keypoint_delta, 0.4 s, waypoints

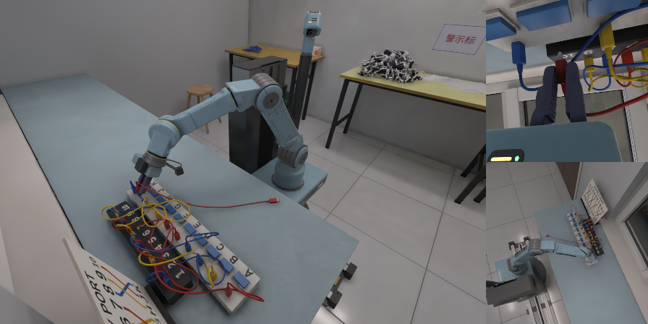R -304 481 491, -43 79 -43, 72 1 -69, 11. Base. Camera 555, 1 60 80, 100 -2 0

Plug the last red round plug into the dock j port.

R499502500508500491493500506 B499500500
